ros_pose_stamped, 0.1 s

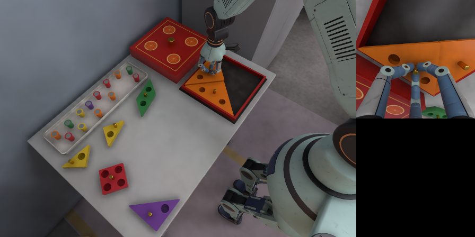R 454 -186 825, 1 -1 -100, -18 98 -1, 7, tips 0 -12 145, 10 5 145, -10 5 145. Base. Camera 187 365 1514, 30 -37 -88, -79 -61 -1
pose: {position: {x: 0.4536, y: -0.1862, z: 0.8246}, orientation: {x: -0.091, y: 0.996, z: -0.005, w: 0.002}}
gripper: {position: 0.0066}
thumb: {thumb_x: 0.0000, thumb_y: -0.0118, thumb_z: 0.1452}
index: {index_x: 0.0098, index_y: 0.0052, index_z: 0.1453}
middle: {middle_x: -0.0096, middle_y: 0.0054, middle_z: 0.1451}
base: {forward: 0.0000, left: 0.0000, turn_left: 0.000}

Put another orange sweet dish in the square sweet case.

pose: {position: {x: 0.4535, y: -0.1857, z: 0.8196}, orientation: {x: -0.091, y: 0.996, z: -0.005, w: 0.003}}
gripper: {position: 0.0000}
thumb: {thumb_x: 0.0000, thumb_y: -0.0017, thumb_z: 0.1398}
index: {index_x: -0.0042, index_y: -0.0020, index_z: 0.1371}
middle: {middle_x: 0.0037, middle_y: -0.0020, middle_z: 0.1369}
base: {forward: -0.0001, left: -0.0001, turn_left: 0.000}
